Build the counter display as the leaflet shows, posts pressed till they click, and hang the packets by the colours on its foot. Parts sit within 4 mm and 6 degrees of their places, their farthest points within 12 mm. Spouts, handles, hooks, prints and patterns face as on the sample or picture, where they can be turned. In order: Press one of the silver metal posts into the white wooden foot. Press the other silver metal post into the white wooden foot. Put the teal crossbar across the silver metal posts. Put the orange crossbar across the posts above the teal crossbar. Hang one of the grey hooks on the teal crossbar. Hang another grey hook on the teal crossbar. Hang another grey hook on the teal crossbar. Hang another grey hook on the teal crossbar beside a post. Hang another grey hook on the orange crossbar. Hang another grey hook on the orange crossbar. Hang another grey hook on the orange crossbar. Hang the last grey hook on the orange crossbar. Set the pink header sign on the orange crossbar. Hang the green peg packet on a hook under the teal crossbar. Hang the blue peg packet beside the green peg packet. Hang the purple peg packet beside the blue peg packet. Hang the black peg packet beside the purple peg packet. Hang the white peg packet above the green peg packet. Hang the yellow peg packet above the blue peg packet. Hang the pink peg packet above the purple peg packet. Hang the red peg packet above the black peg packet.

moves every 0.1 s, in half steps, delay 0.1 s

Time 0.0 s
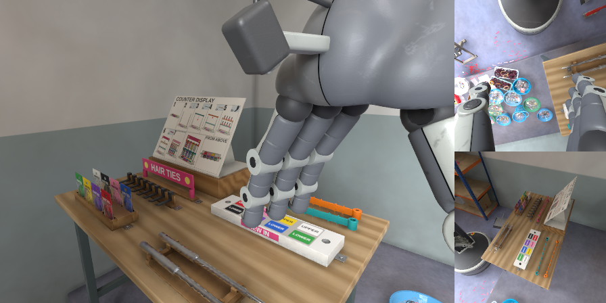C514 R525528292500600500455500589152t500408676i530590678m500590678r470590678e469385258

hold
B500500503
B500500510
B500500520
B500500531
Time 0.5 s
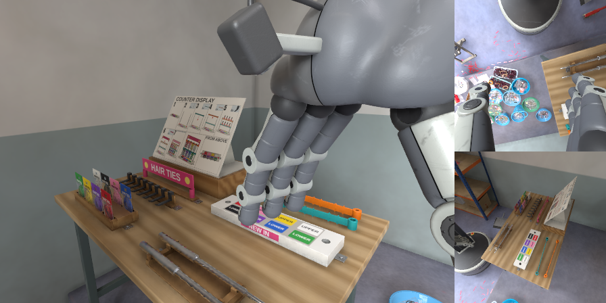C514 R523528296500600500452500588152t500408676i530590678m500590678r470590678e468385259

R498500502 B500500540
B500500549
B500500556
R500500502 B500500563
